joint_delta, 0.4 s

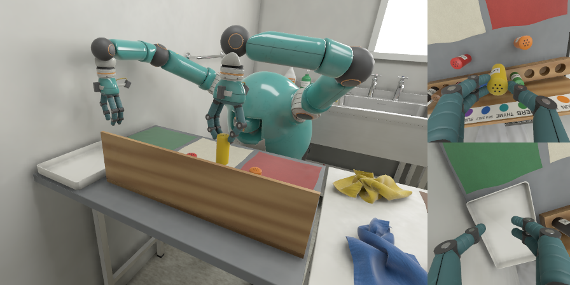R joints 141 57 -106 57 119 -94 -65, 638 -243 141, -2 -1 -100, -2 100 -1, 44, tips 0 -31 146, 12 29 147, -12 30 147. L joints 150 72 -99 92 -63 93 142, 531 206 188, 6 0 -100, -5 100 0, 27, tips 0 22 145, 12 -22 146, -12 -23 147. Torso joints 357. Base. Camera 1008 612 425, -68 -63 -38, -70 72 5

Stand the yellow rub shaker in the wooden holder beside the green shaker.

R500500500499500500500501t500500500i500500500m500499500 L500598461509475510495485t500486495i500509497m500510497 B500500500
